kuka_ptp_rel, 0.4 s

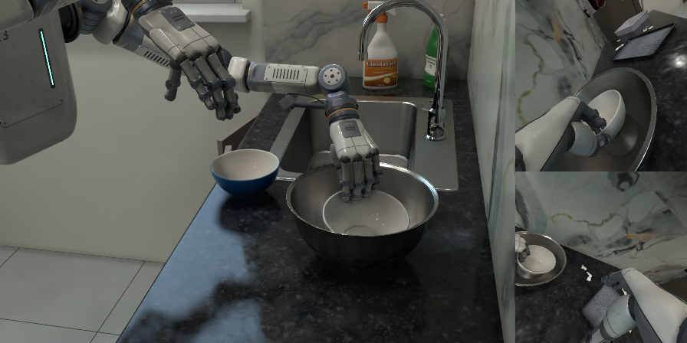R joints 109 12 -85 99 -108 94 -94, 440 53 372, 0 0 -100, 100 0 0, 96, tips 15 -12 123, 21 106 124, 4 106 125, -13 107 122, -28 104 102. L joints 38 40 -13 51 83 -68 -69, 540 330 104, 13 -13 -98, -70 69 -19, 0, tips 16 -39 124, 22 -54 126, 5 -52 126, -13 -54 122, -28 -57 109. Torso joints 708. Camera 1013 -584 694, -53 71 -46, 82 57 -6

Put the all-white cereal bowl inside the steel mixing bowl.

R: PTP_REL {A1 -0.03, A2 -0.02, A3 -0.02, A4 -0.09, A5 -0.02, A6 -0.04, A7 -0.07}
L: PTP_REL {A1 -0.16, A2 -1.36, A3 0.08, A4 -4.54, A5 0.03, A6 1.06, A7 -4.22}
